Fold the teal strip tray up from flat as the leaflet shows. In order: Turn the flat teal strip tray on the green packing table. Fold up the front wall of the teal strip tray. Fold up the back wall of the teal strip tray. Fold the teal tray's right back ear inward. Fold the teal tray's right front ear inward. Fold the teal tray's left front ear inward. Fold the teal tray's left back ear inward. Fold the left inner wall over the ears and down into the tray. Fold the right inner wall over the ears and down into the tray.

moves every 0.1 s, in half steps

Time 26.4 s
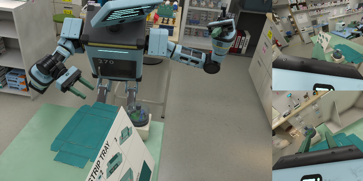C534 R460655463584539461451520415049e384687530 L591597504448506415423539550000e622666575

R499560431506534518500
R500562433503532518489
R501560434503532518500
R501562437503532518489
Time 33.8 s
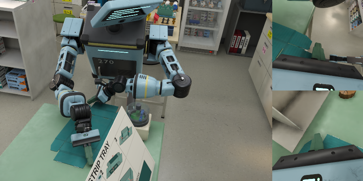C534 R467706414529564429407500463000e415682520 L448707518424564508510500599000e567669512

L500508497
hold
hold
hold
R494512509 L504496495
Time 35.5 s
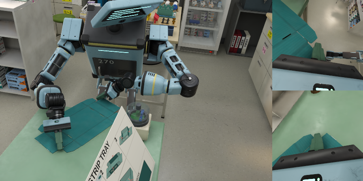C534 R432706432524562426404501471000e381696538 L459708529424564507510500600000e578670517

R411514551504510502500 L531500502e532486514
R415514557505510504500 L534500495
R416514562508510504500 L535500490
R419514565507510502500 L534502482500498500500
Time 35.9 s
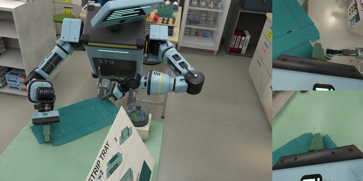C534 R416706443519562424403501476000e368697549 L466708529424564507510500599000e586668521

R423514567505510504500 L534500475500492500500
R431516571505510504500 L535500470500484500500
R439516572506510501500 L534500462500480500500
R444516576506510501500 L531502455502478499500
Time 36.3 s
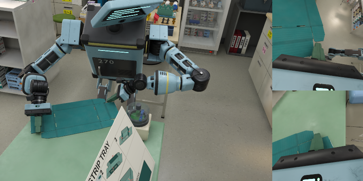C534 R400706458514562423401501483000e356696564 L475708522423564500500500600000e594667527

R449516580507512502500 L528502450502476499500e523492518
R460516577507510502500 L528502450500476500500
R467516574507510500500 L530500450499478498500
R474516579507510500500 L530500450499478498500
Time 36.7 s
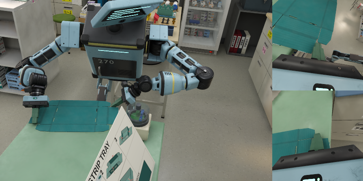C534 R392706473508562422401500490000e347692578 L482708511425564487483500599000e599666531

R481516579508510501500 L529500451500478500500
R489516560e475470541 L520500463500484500500
R496516538508504501500 L509500478500490500500
R498516521
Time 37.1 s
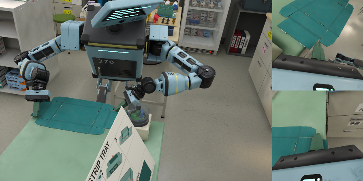C534 R390706483505562422400500494000e342686587 L486708504427564479472500596000e602666533

R498516511 L500498497
L500480503499502498500
R499514508 L497456502499504496540e496466488
R499500508 L481436504502512489540
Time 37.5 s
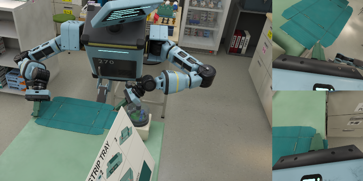C534 R390706484504562422400500495000e342686588 L487703503427565478472501596000e602663533

R499484508 L461432504503522480540
R497468502512502496500 L434456501502526476540
R499460496520502493500 L412484498502528476540
R509466488527502490500 L402500495504526475540e373470425
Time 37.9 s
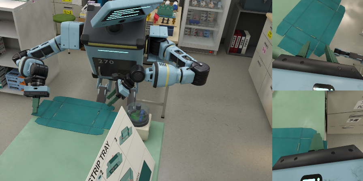C534 R389700485505569428400503496000e341684583 L473694504436576492490501599058e585654518

R520474483531502487500 L402504495502526476540e368470438
R529486479533502488500 L403510497502526476538e364478453
R534498475535504487500 L409518498502526476500e369488467
R535504474533504488500 L436540497502524479500e400504482
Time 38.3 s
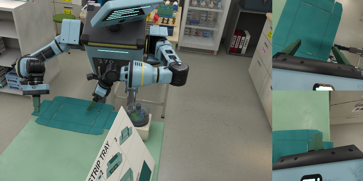C534 R395697480510583446401512500000e348686565 L452695503451587506509499600110e556649507

R538508474533502488500 L466560500501520482500e430520492
R537506473533502488500 L487548499500512490500e466518498
R535506474535504487500 L497526500
R537508476535504487500e539480439 L500516500500500500500
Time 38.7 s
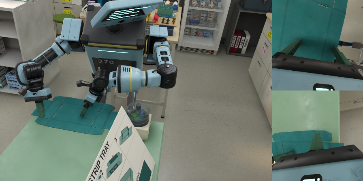C534 R402699475518593469402521507000e359686549 L447705503459591511519497598110e547652506

R535506474533502488500e533468444 L500510500
R531508475532504489500e531466448 L500510500
R534508475533504488500e535466450
R534506475532504486500e539466452
